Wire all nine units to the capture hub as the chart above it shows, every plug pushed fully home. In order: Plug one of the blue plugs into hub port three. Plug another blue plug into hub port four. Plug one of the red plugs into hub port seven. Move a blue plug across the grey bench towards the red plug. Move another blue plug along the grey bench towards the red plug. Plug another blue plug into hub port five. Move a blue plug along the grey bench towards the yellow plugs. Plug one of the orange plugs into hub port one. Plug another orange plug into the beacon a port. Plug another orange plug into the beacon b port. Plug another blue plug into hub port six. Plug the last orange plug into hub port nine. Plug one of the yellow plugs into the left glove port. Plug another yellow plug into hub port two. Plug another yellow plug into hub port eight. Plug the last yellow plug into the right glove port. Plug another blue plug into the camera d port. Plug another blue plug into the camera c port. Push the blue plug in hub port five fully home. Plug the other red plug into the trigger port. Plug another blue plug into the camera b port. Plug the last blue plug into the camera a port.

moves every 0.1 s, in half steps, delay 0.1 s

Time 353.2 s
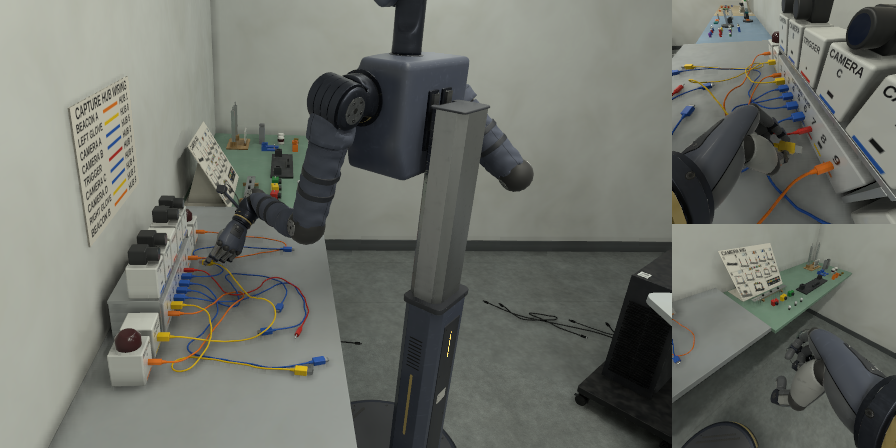C524 R560636685454585474451500587017t517524606i517569608m506543574r490540566l479539560e631614608 L415683590439579494490500600000t506465622i517442625m506460564r490462559l480462554e487636554

L485506501
hold
L500500500
hold
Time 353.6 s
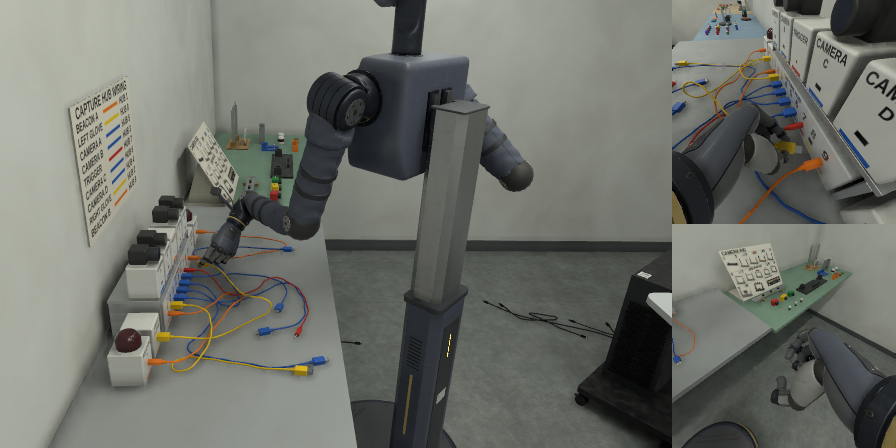C524 R560636685454585474451500587017t517524606i517569608m506543574r490540566l479539560e631614608 L411685591439579494490500600000t506465622i517442625m506460564r490462559l480462554e484635556

hold
hold
hold
hold
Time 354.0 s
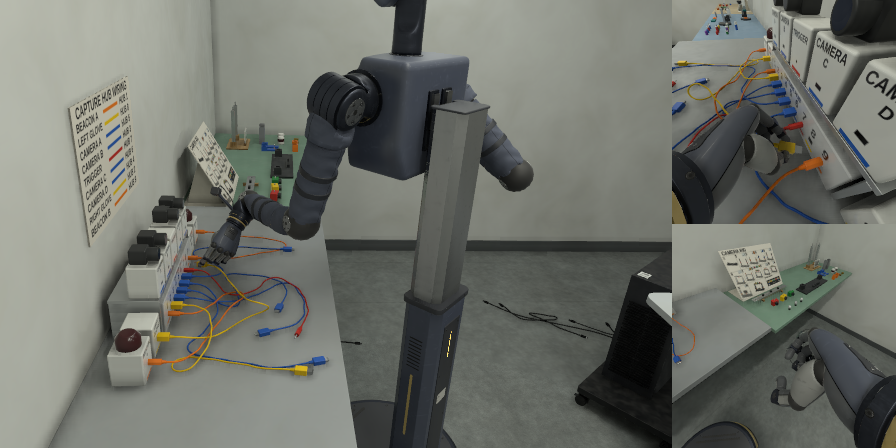C524 R560636685454585474451500587017t517524606i517569608m506543574r490540566l479539560e631614608 L411685591439579494490500600000t506465622i517442625m506460564r490462559l480462554e484635556

hold
hold
hold
hold
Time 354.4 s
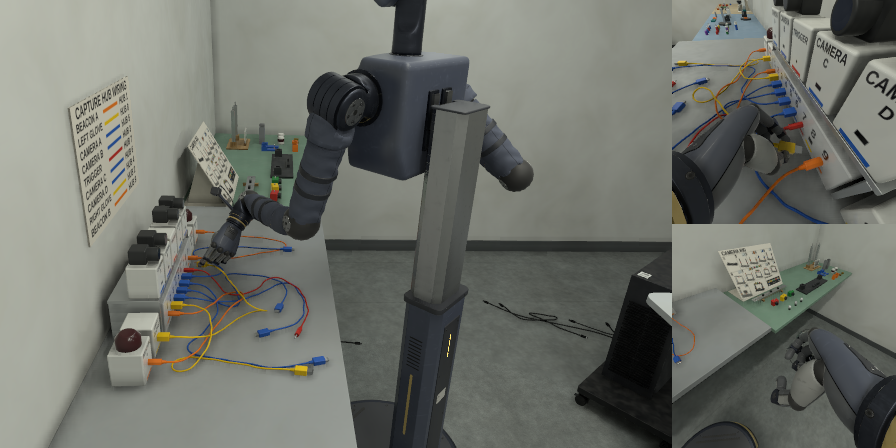C524 R560636685454585474451500587017t517524606i517569608m506543574r490540566l479539560e631614608 L411685591439579494490500600000t506465622i517442625m506460564r490462559l480462554e484635556

hold
Ll500501501
Lt509477491i504524489
hold
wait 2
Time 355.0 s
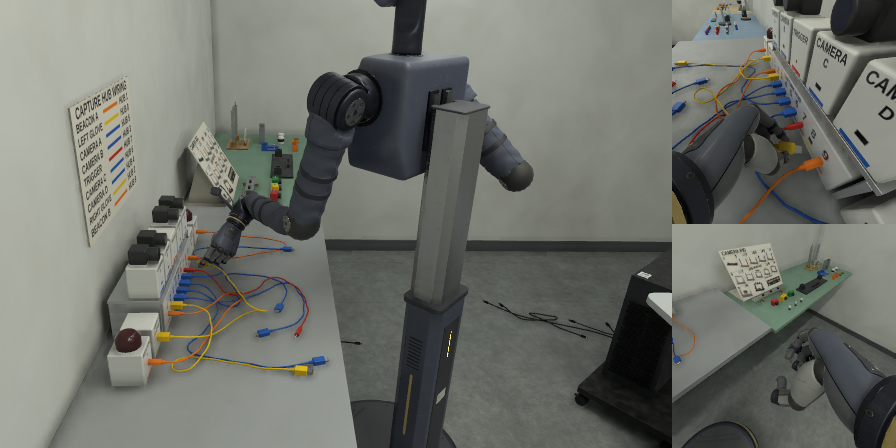C524 R560636685454585474451500587017t517524606i517569608m506543574r490540566l479539560e631614608 L411685591439579494490500600000t506466622i516442625m506460564r490463559l479463554e484635556

Li505525488
hold
hold
hold
hold
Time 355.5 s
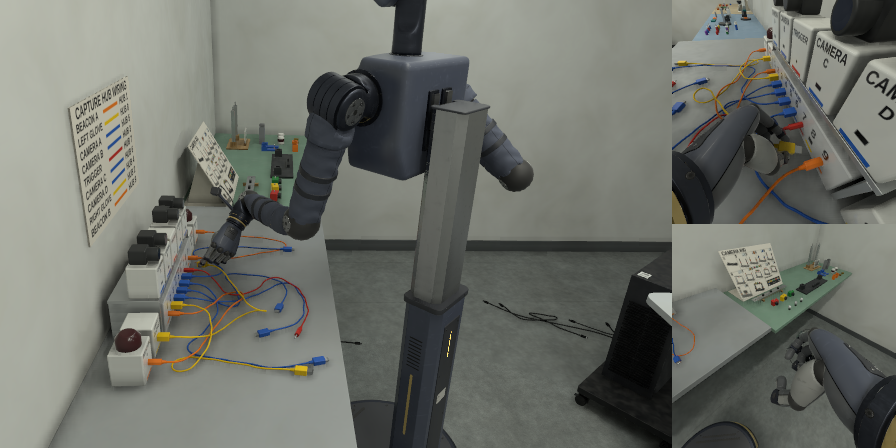C524 R560636685454585474451500587017t517524606i517569608m506543574r490540566l479539560e631614608 L411685591439579494490500600000t506466622i516442625m506460564r490463559l479463554e484635556

hold
Lt506485496i503516494
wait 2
Li501515494
hold
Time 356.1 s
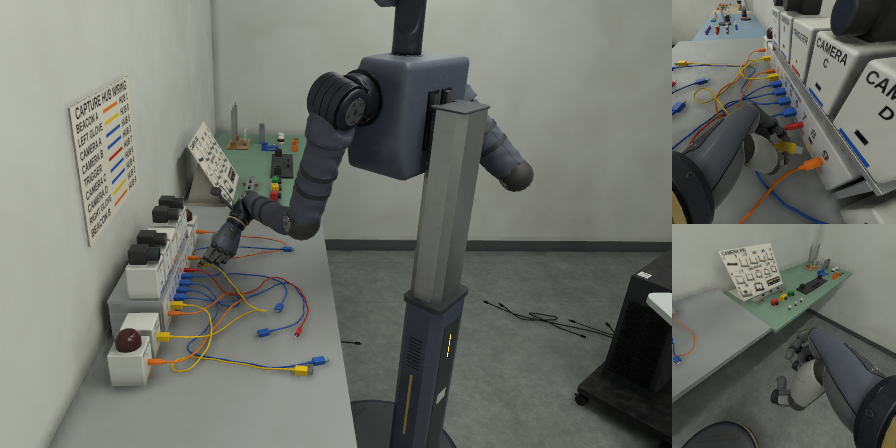C524 R560636685454585474451500587017t517524606i517569608m506543574r490540566l479539560e631614608 L411685591439579494490500600000t506466623i518443625m506460564r490463559l479463554e484635556

hold
hold
Lt508484496
hold
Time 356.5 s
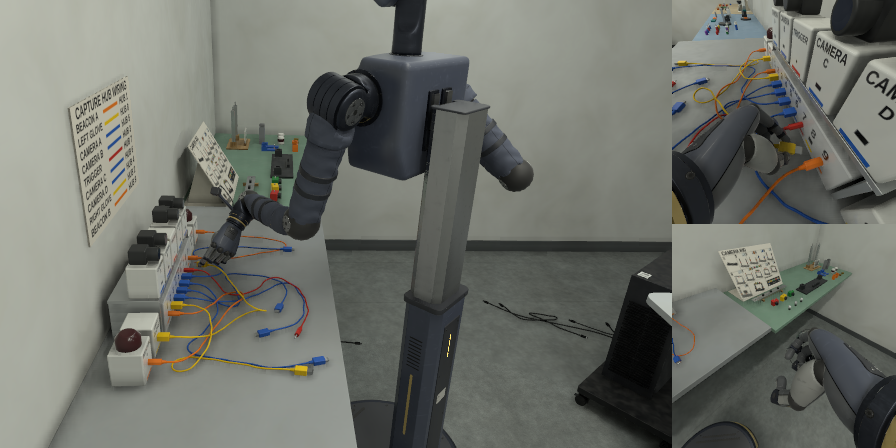C524 R560636685454585474451500587017t517524606i517569608m506543574r490540566l479539560e631614608 L411685591439579494490500600000t506467623i517443625m506460564r490463559l479463554e484635556

hold
Lt505490498i501509497
hold
hold
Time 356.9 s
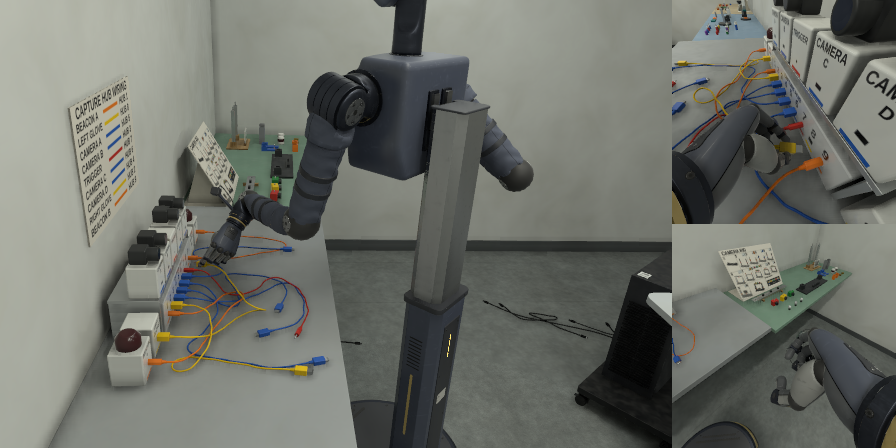C524 R560636685454585474451500587017t517524606i517569608m506543574r490540566l479539560e631614608 L411685591439579494490500600001t508468624i517443625m506460564r490463559l479463554e484635556

hold
hold
hold
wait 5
Lt506490498
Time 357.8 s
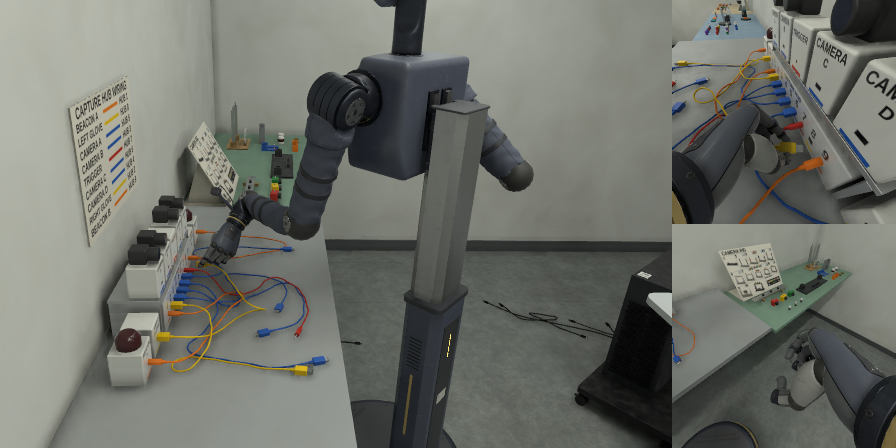C524 R560636685454585474451500587017t517524606i517569608m506543574r490540566l479539560e631614608 L411685591439579494490500600002t508468624i517442625m506460564r490463559l479463554e484635556

hold
hold
hold
hold
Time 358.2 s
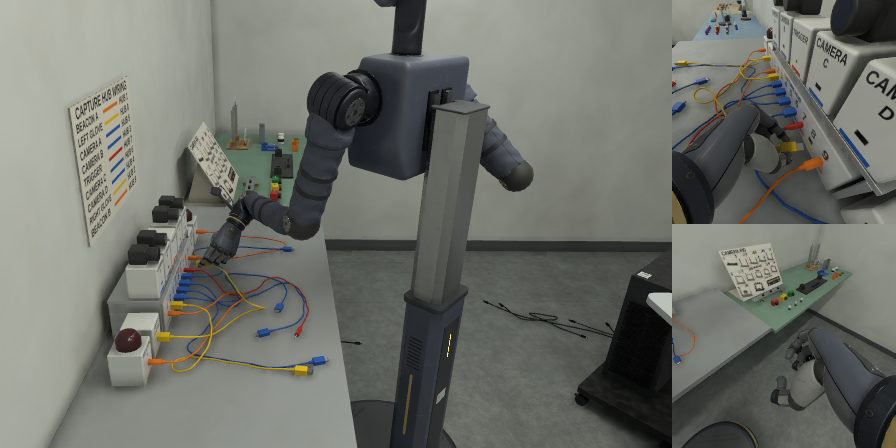C524 R560636685454585474451500587017t517524606i517569608m506543574r490540566l479539560e631614608 L411685591439579494490500600003t510469624i517442625m506460564r490463559l479463554e484635556

Lt503492498i501507498
hold
hold
hold
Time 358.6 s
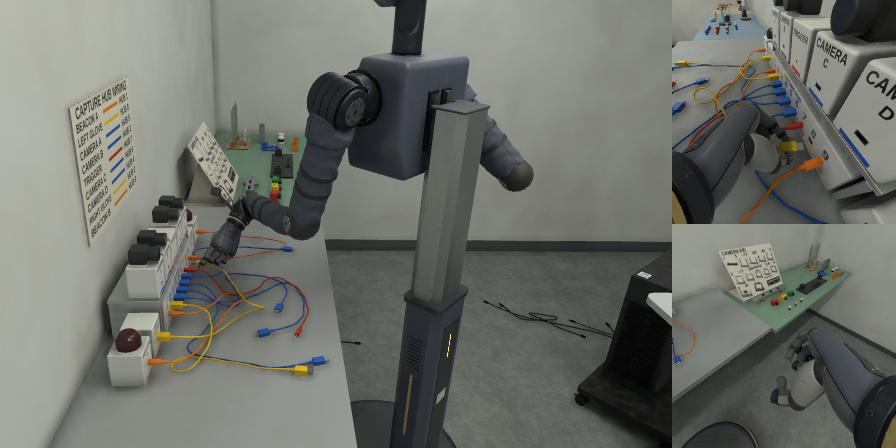C524 R560636685454585474451500587017t517524606i517569608m506543574r490540566l479539560e631614608 L411685591439579494490500600003t511468624i517442625m506460564r490463559l479463554e484635556

hold
hold
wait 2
Lt505493498
hold
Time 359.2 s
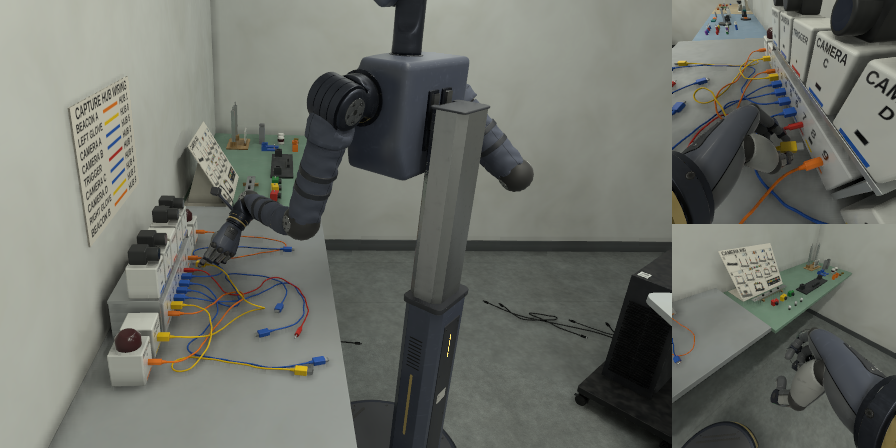C524 R560636685454585474451500587017t517524606i517569608m506543574r490540566l479539560e631614608 L411685591439579494490500600003t511468624i517441625m506460564r490463559l479463554e484635556

hold
hold
hold
hold
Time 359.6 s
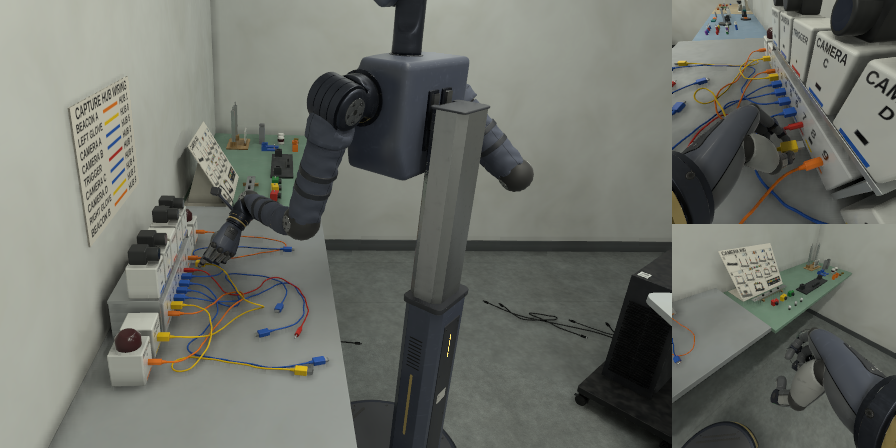C524 R560636685454585474451500587017t517524606i517569608m506543574r490540566l479539560e631614608 L411685591439579494490500600003t514469624i517441625m506460564r490463559l479463554e484635556

hold
hold
hold
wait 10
Lt504493498
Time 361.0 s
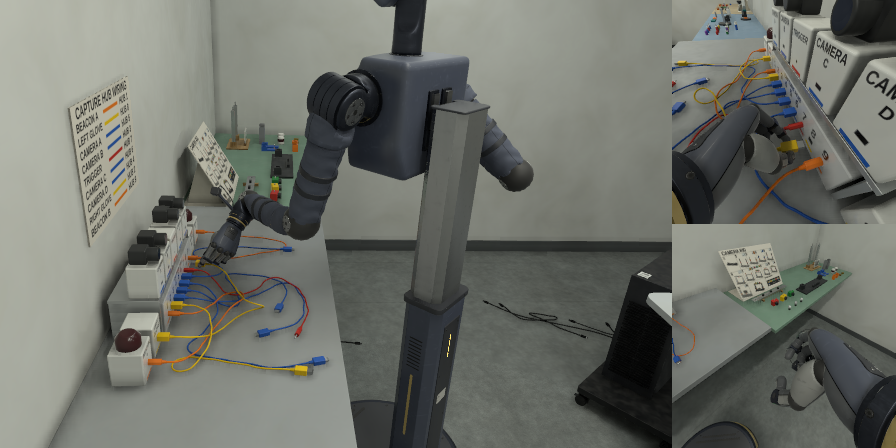C524 R560636685454585474451500587017t517524606i517569608m506543574r490540566l479539560e631614608 L411685591439579494490500600003t514469624i517441625m506460564r490463559l479463554e484635556

hold
Lt504493498
hold
hold
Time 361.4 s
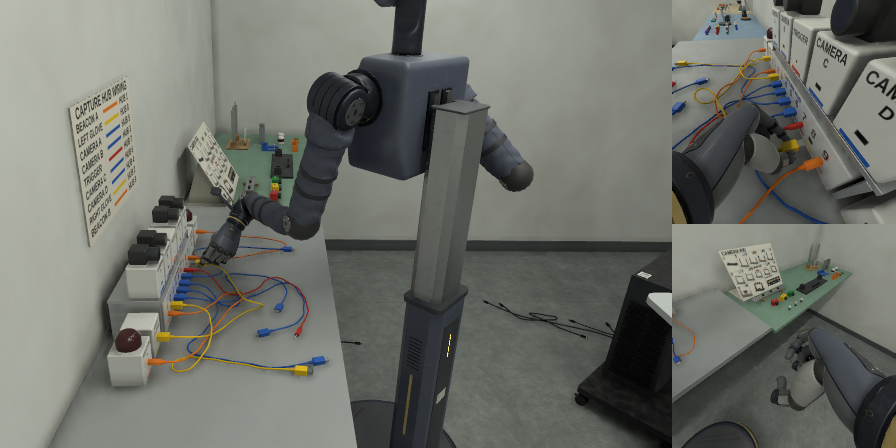C524 R560636685454585474451500587017t517524606i517569608m506543574r490540566l479539560e631614608 L411685591439579494490500600003t517469624i517441625m506460564r490463559l479463554e484635556

hold
hold
hold
hold
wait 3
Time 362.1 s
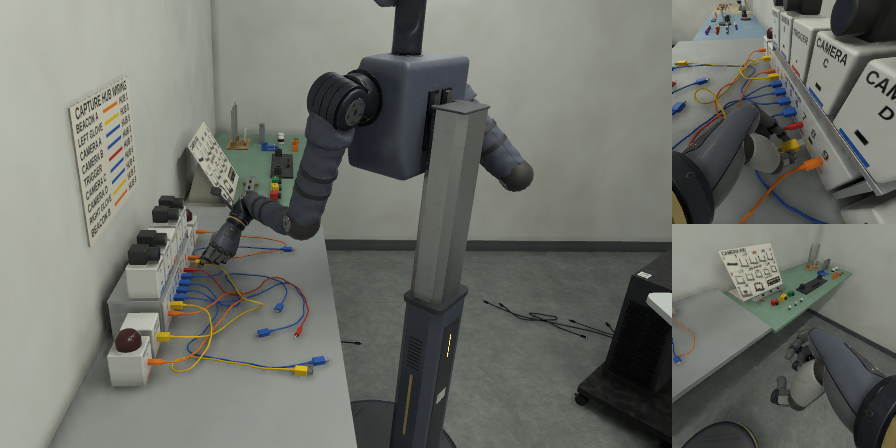C524 R560636685454585474451500587017t517524606i517569608m506543574r490540566l479539560e631614608 L411685591439579494490500600003t518469624i517441625m506460564r490463559l479463554e484635556

hold
Lt513494498
hold
Lt511494498
Lt506496498i500505498
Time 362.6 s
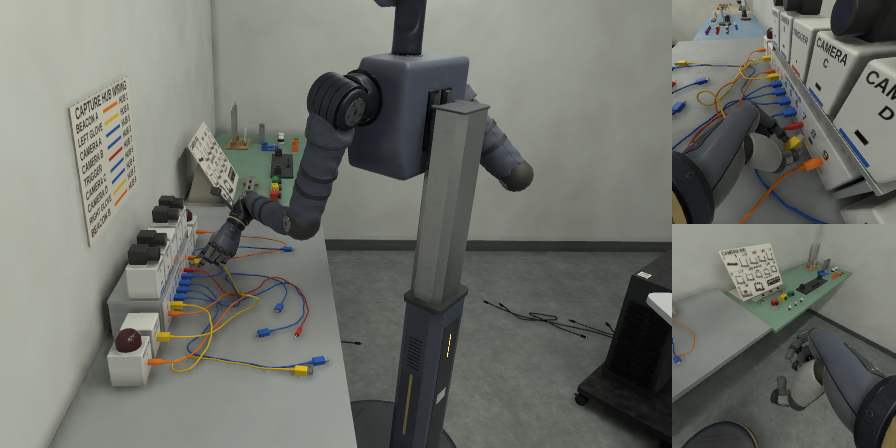C524 R560636685454585474451500587017t517524606i517569608m506543574r490540566l479539560e631614608 L411685591439579494490500600003t529469624i517443625m506460564r490463559l479463554e484635556

Lt504498499i501502499
Lt502499500i500501500
hold
Lt512498498
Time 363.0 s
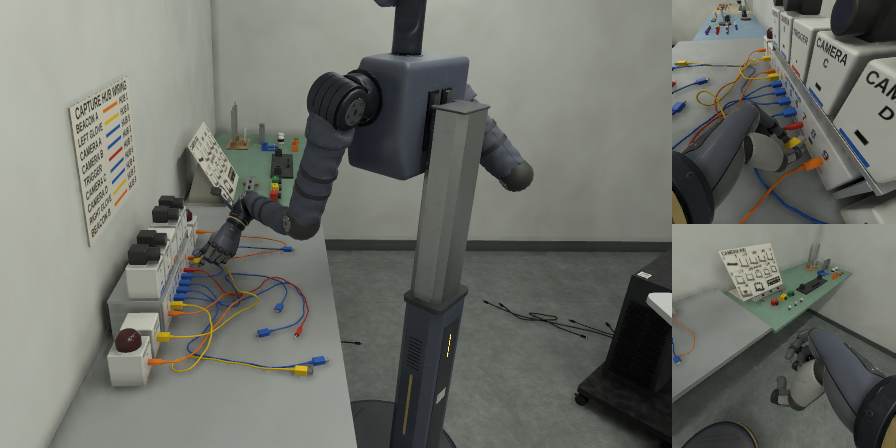C524 R560636685454585474451500587017t517524606i517569608m506543574r490540566l479539560e631614608 L411685591439579494490500600002t534468623i517443625m506460564r490463559l479463554e484635556

hold
Lt511498497
Lt507499498
Lt500499500
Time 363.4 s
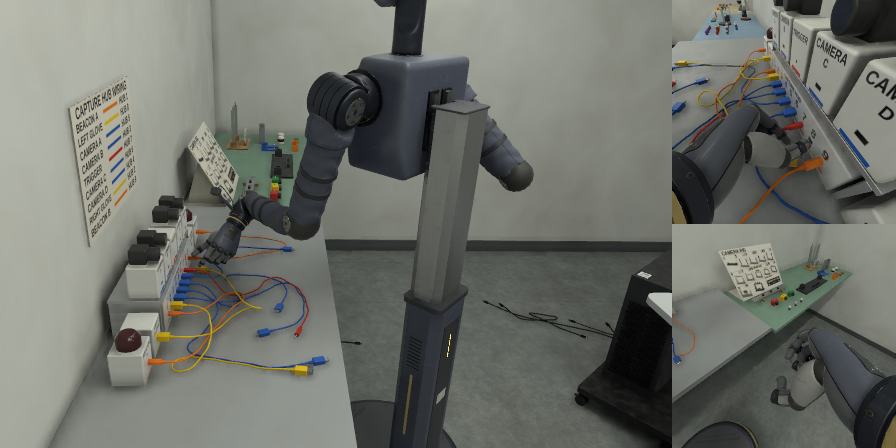C524 R560636685454585474451500587017t517524606i517569608m506543574r490540566l479539560e631614608 L411685591439579494490500600000t546466621i517444625m506460564r490463559l479463554e484635556

Lt497500501
Lt495500501
hold
hold
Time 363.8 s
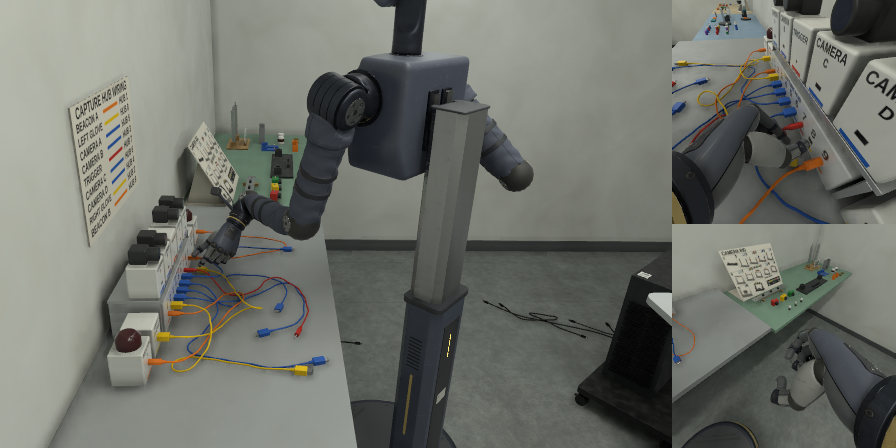C524 R560636685454585474451500587017t517524606i517569608m506543574r490540566l479539560e631614608 L411685591439579494490500600000t544466621i517444625m506460564r490463559l479463554e484635556

hold
hold
hold
L504494500t483503503i498491500m500495509r500498505l500498505
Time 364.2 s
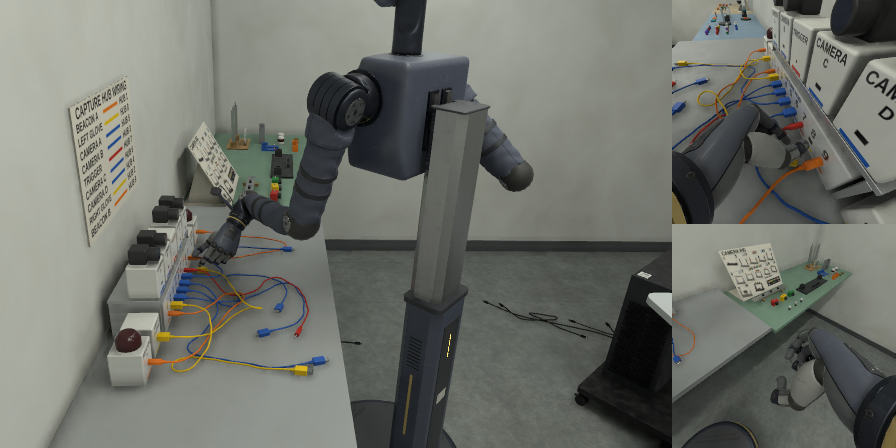C524 R560636685454585474451500587017t517524606i517569608m506543574r490540566l479539560e631614608 L411685591439579494490500600000t543466621i517444625m506460564r490463559l479463554e484635556

L511488500t475509503i498488500m500496511
L520482501m500496507l500499504
L527476503m500500502r500500502
L534474504t494502500m500500501r500500502
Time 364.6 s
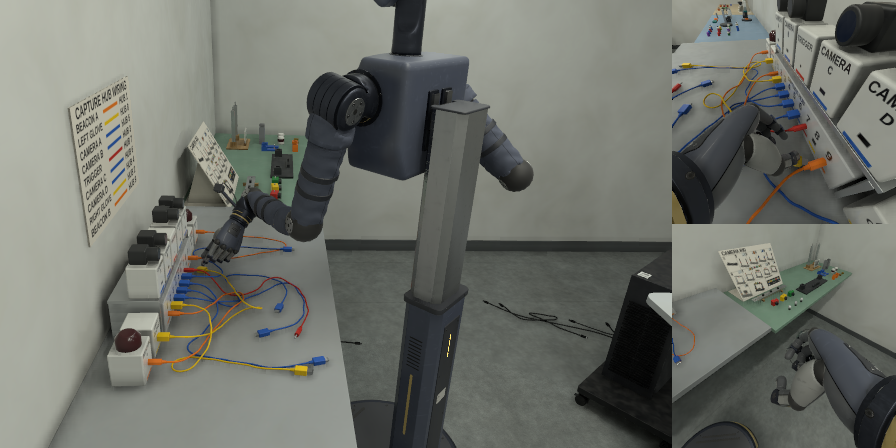C524 R560636685454585474451500587017t517524606i517569608m506543574r490540566l479539560e631614608 L415682591439579494490500600015t520474624i515433625m506456573r490461564l479461559e486636555

L536478504
L530486501t497500500r500499501
L522494502
L510496503
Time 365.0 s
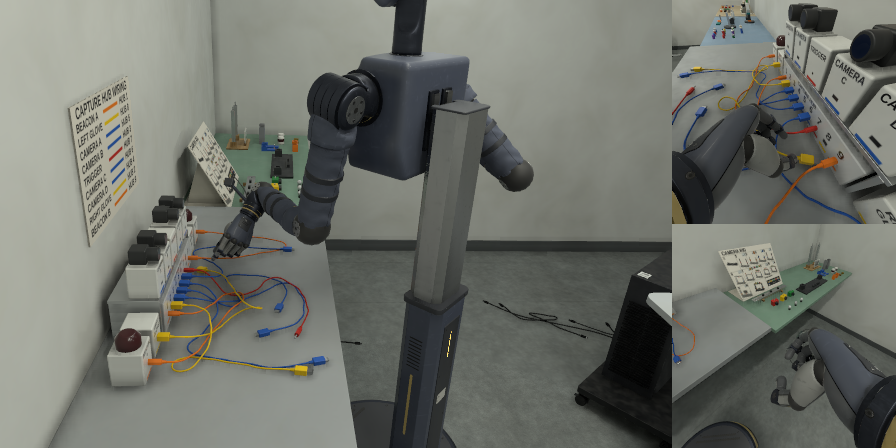C524 R560636685454585474451500587017t517524606i517569608m506543574r490540566l479539560e631614608 L422678592439579494490500600016t515475624i515432625m506456574r490460566l479461559e491637554

hold
hold
L491512499500504500500i500499500e489500494
L483522500500508500500t501492499i501506499m500500499
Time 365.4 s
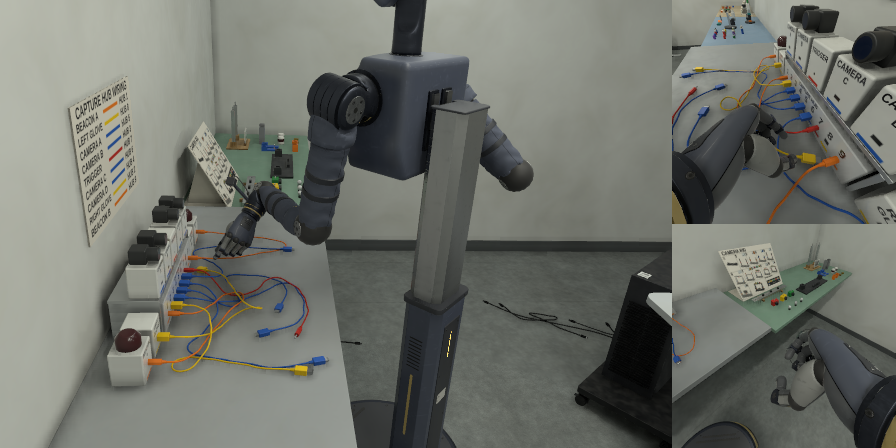C524 R560636685454585474451500587017t517524606i517569608m506543574r490540566l479539560e631614608 L422678592439579495491500600016t515475624i515432625m506456574r490460566l479461559e492637554

L478526500501516502500t500498500i500501500m501500500
L477526500501522502500t501490498i501509498m500500499r500500499l500499499
L480524499499524503500t499502501i499498501m500500501r500500501l500499500
L483524500499526503500r500500501
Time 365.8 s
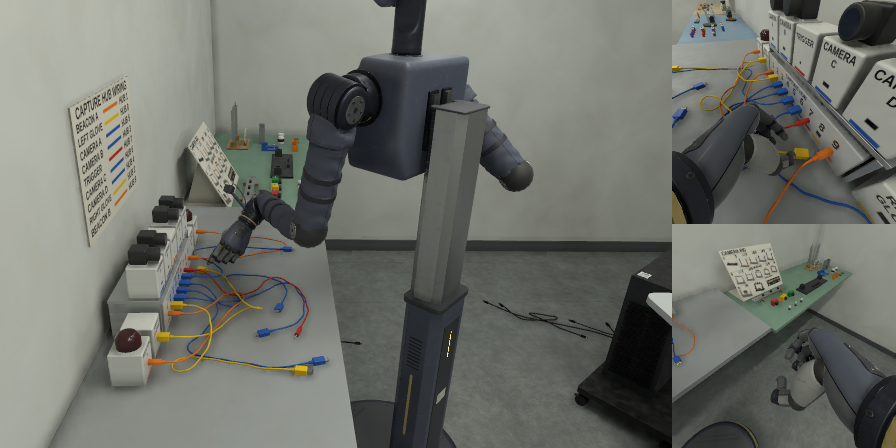C524 R560636685454585474451500587017t517524606i517569608m506543574r490540566l479539560e631614608 L417683592438578502504500600007t516468623i516437624m506456573r490460565l478461559e489637550

L483524500500522500500t499505501
L483524500500514500500
L485522501500508500500
L488518502
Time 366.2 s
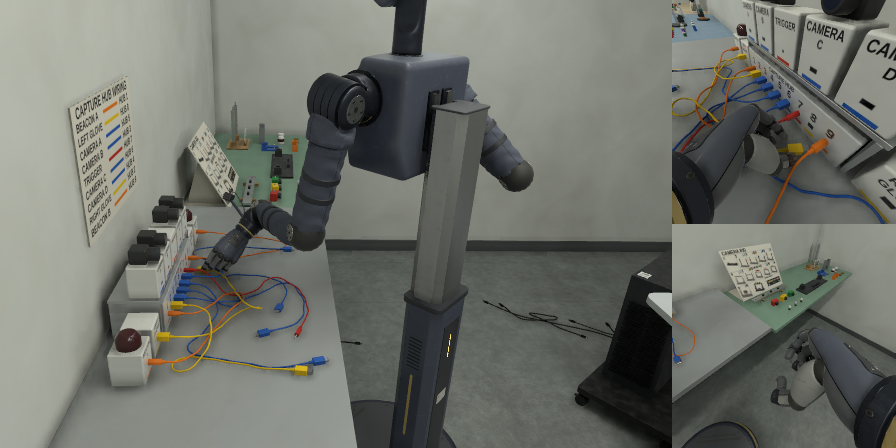C524 R560636685454585474451500587017t517524606i517569608m506543574r490540566l479539560e631614608 L414689593438578511518501598013t515473625i515433626m506456574r490460566l478460559e488637546

L494516502
L500512500
L500508500
L500506500
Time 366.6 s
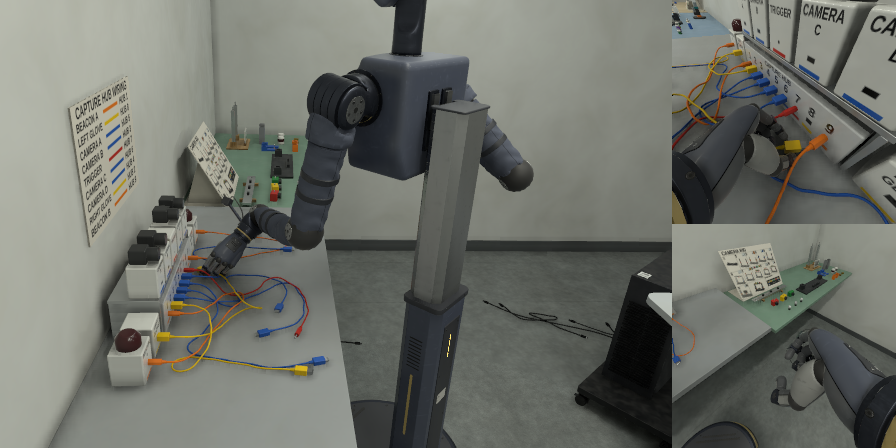C524 R560636685454585474451500587017t517524606i517569608m506543574r490540566l479539560e631614608 L413692593438578511518501598013t515473624i515433626m506456574r490460566l478460559e487637547

hold
Lt500501500
hold
hold
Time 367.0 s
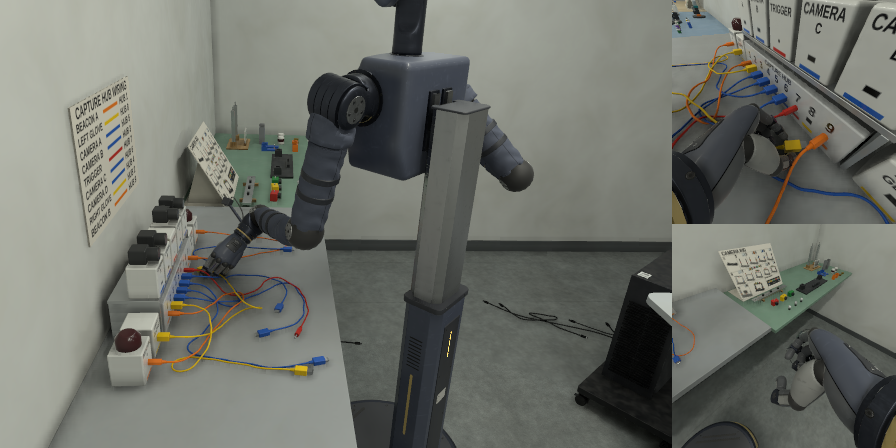C524 R560636685454585474451500587017t517524606i517569608m506543574r490540566l479539560e631614608 L413692593438578511518500598013t516472624i515433626m506456574r490460566l478460559e487637547

hold
L496504501t499496500i500506500
L494504502
Lt499496500i500506500
Lt500496500i501507500
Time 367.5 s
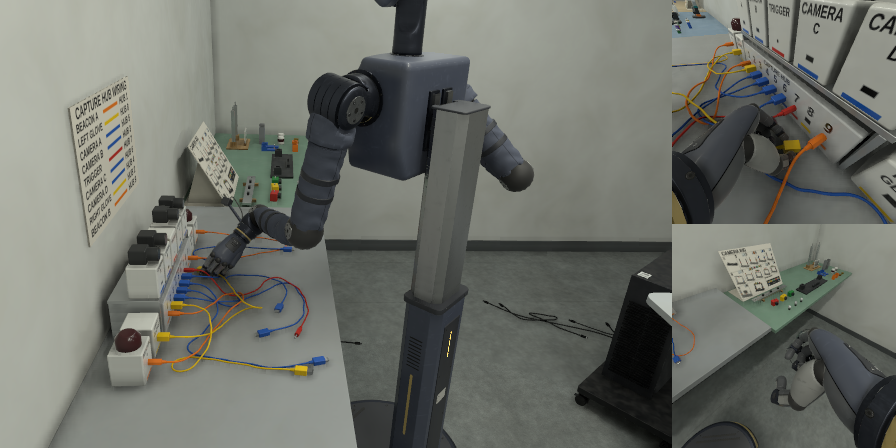C524 R560636685454585474451500587017t517524606i517569608m506543574r490540566l479539560e631614608 L412692593438578511518500598008t515470624i515438626m506456574r490460566l478460559e486637547

Lt500496500i501506500
Lt500499500i501504499
Lt501482494i503520492m500500498r500499498l501500499
Lt503466486i506534483m500500497r500500497l501500497
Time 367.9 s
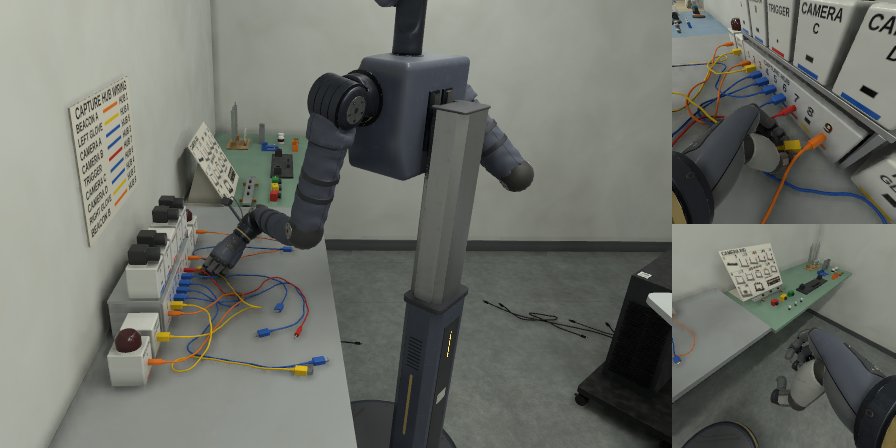C524 R560636685454585474451500587017t517524606i517569608m506543574r490540566l479539560e631614608 L412692593438578511518500598006t516469625i516441626m506456574r490460566l478460559e486637547

Lt505456477i509541474
Lm500500497r500500497
Lm500500497r500500497l500500498
Lm500500497l500500498
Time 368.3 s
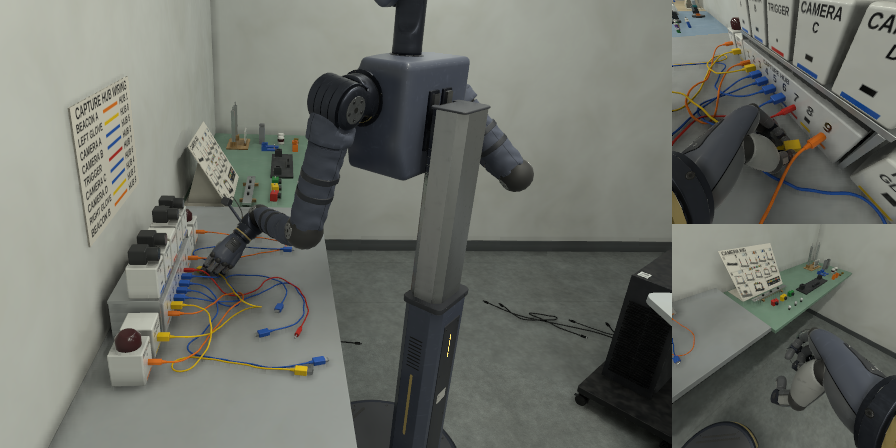C524 R560636685454585474451500587017t517524606i517569608m506543574r490540566l479539560e631614608 L412692594438578512519500598003t516467624i516442626m506456571r490460563l479460556e486637547

Li509541474m500500497r500500497l500499498
hold
Lm500500497r500499497l500499498
hold
Lm500500497r500499498l500499498
hold
Lm499504498r500503501l502503502
Ll502503502
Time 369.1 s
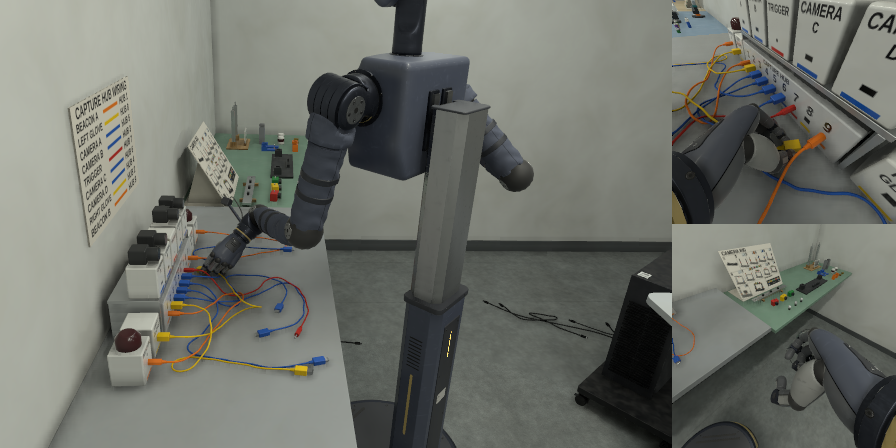C524 R560636685454585474451500587017t517524606i517569608m506543574r490540566l479539560e631614608 L412692594438578512519500598003t516467624i516442626m506456565r490459558l478458552e486637548

Ll502503502
hold
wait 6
L499500496500498500500
L499496496500494500500
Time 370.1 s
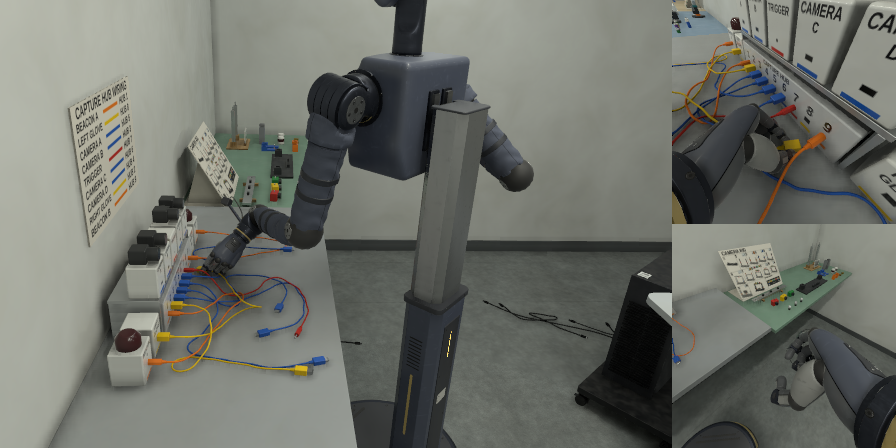C524 R560636685454585474451500587017t517524606i517569608m506543574r490540566l479539560e631614608 L412692593438578511518500598001t516467624i516442626m506460564r490462560l480462554e486637548

L500488496500488500500
L500480496500482500500
L502476495500476500500
L502478495500474500500
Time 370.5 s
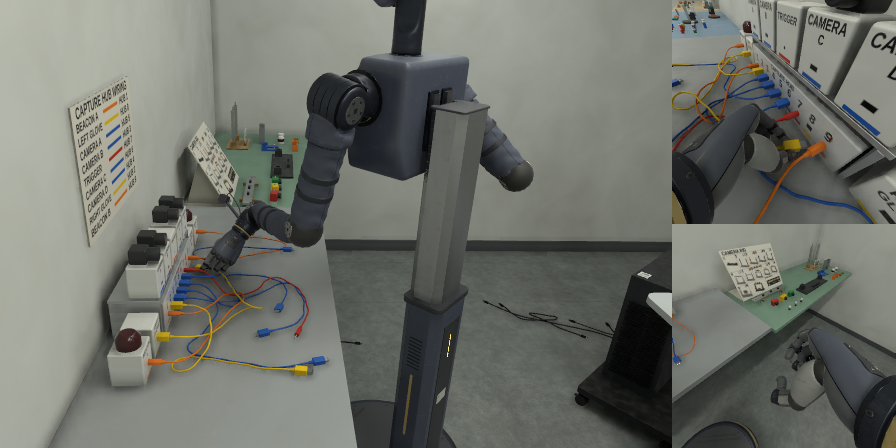C524 R560636685454585474451500587017t517524606i517569608m506543574r490540566l479539560e631614608 L412689592437578505508500600001t516467624i516442626m506460564r490462560l480462554e486637550

L500482496499476498500
L498486494500480500500e487494518
L500492496500488500500
hold
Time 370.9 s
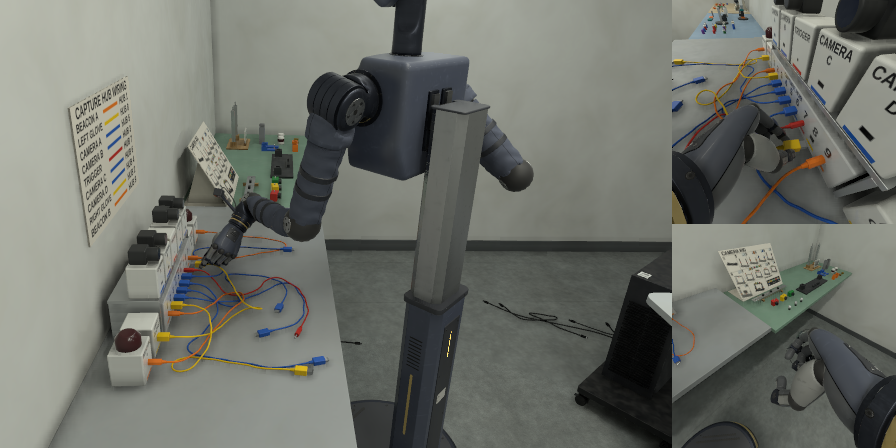C524 R560636685454585474451500587017t517524606i517569608m506543574r490540566l479539560e631614608 L412686591437578494491500600001t516467624i516442626m506460564r490462560l480462554e485636555

hold
hold
L496500501500494500500
L493498503501486502500
L490498502501484502500
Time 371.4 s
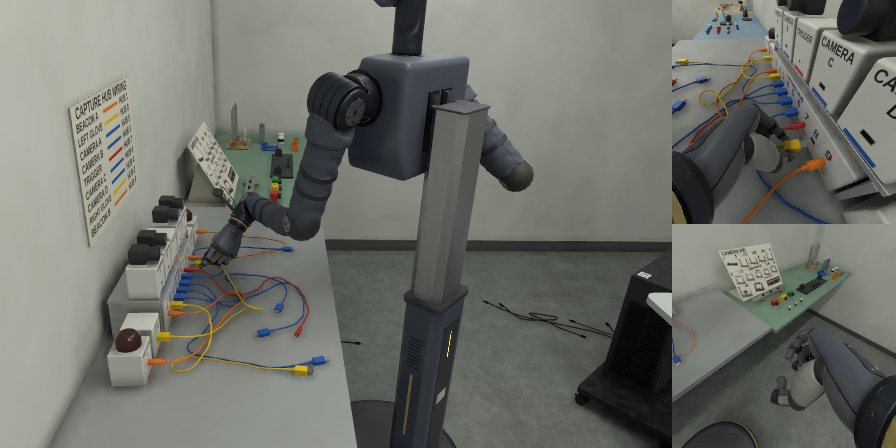C524 R560636685454585474451500587017t517524606i517569608m506543574r490540566l479539560e631614608 L412685590438578493488500599001t516467624i516442626m506460564r490462560l480462554e484635557

L490498502499486503500
L492498501500490500500
L494498500
L493500498500500500500
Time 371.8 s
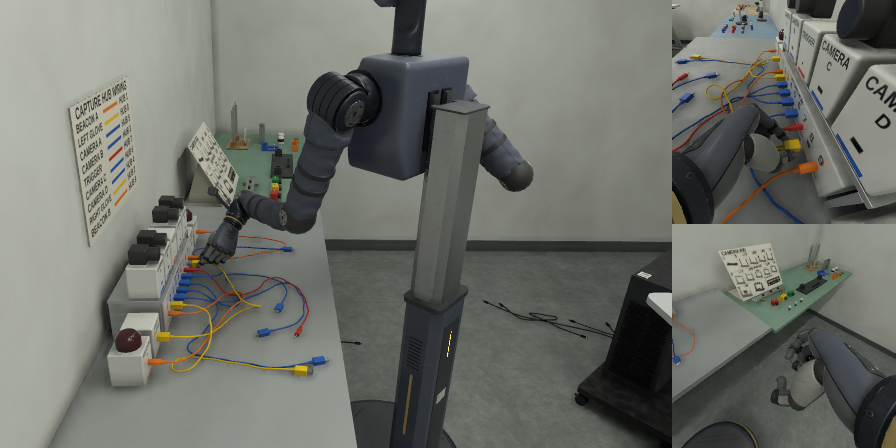C524 R560636685454585474451500587017t517524606i517569608m506543574r490540566l479539560e631614608 L410685591438577486478500598001t516467624i516442626m506460564r490462560l480462554e481633562

L491500499
L491500504500496500500
L491500505500492500500e480488514
L493500503
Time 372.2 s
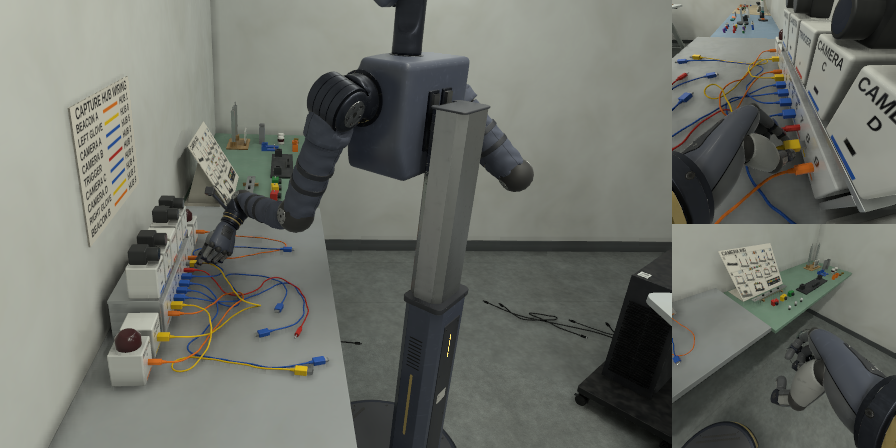C524 R560636685454585474451500587017t517524606i517569608m506543574r490540566l479539560e631614608 L408685591438577485477500597001t515467624i516442626m506460564r490462560l480462554e480632563

hold
hold
L495500498500502500500
L494500496500504500500
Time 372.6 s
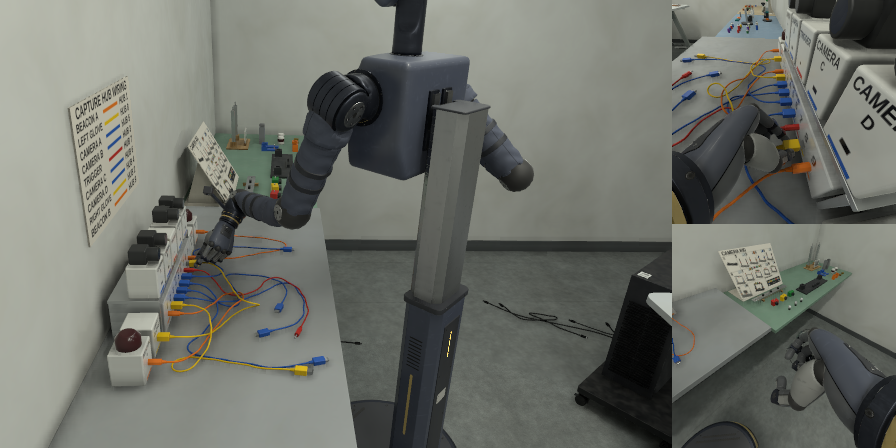C524 R560636685454585474451500587017t517524606i517569608m506543574r490540566l479539560e631614608 L408685591438577484474500597001t515466624i516441626m506460564r490462560l480462554e478631564

L493500498
L489500500500498500500
hold
L494500500
